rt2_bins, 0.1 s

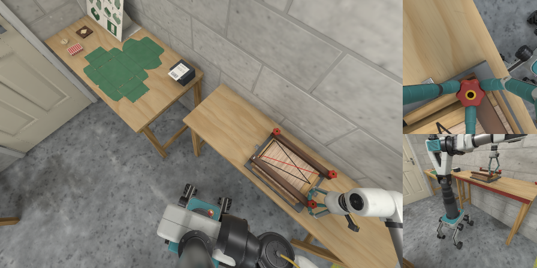R 277 -433 923, 0 0 -100, -14 99 0, 30, tips 0 -21 198, 20 11 199, -18 11 199. Base. Head 20 69. Camera 103 9 1788, 34 13 -93, 34 -94 -1

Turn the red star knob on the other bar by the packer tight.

0 128 128 128 128 128 88 233 128 128 128 128 128 128 128 128 128 128 128 128 128 128
